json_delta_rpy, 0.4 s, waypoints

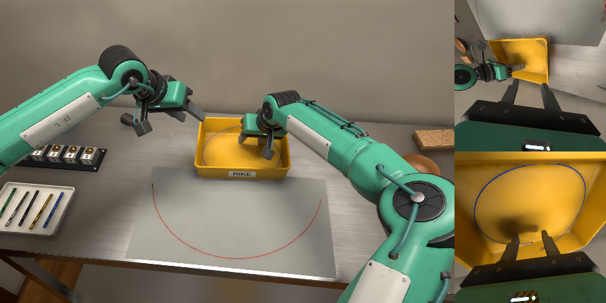R 780 -327 882, 36 27 -89, -6 96 26, 48. L 728 -171 1035, 25 -50 -83, 41 83 -37, 48. Camera 180 -231 1553, 64 -3 -77, -6 -100 -1

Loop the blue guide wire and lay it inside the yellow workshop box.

{"right": {"position": {"x": -0.2, "y": -0.4, "z": -0.1}, "rotation": {"roll": 0.1, "pitch": 0.1, "yaw": -0.2}}, "left": {"position": {"x": 1.4, "y": -1.2, "z": -0.2}, "rotation": {"roll": -0.4, "pitch": 0.0, "yaw": 0.2}}}
